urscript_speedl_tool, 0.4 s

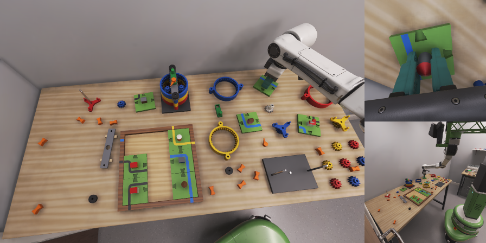R 361 624 470, 0 100 0, -65 0 -76, 21. Base. Head -30 65. Camera 646, 0 91 42, 100 0 0

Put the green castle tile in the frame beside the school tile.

speedl(in_tool([-0.002, 0.017, -0.105, 0.00, 0.00, -0.03]), a=5)
rq_move(212)
set_base([0.000, 0.000, 0.000])
set_head([0.00, 0.00])
